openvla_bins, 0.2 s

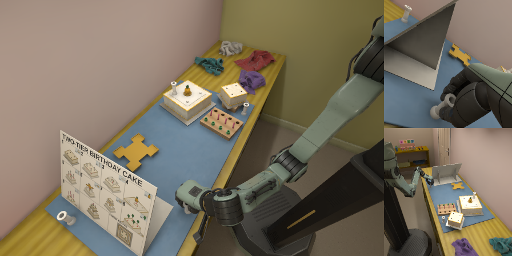R -15 294 699, -3 63 78, -71 -56 43, 10, tips 20 42 148, 31 72 150, 8 70 150, -13 49 77. Base. Camera 790, -1 -66 -75

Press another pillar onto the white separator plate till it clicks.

128 121 119 128 128 128 0 128 129 127 128 127 127 128 127 127 128 128 126 128 128 128
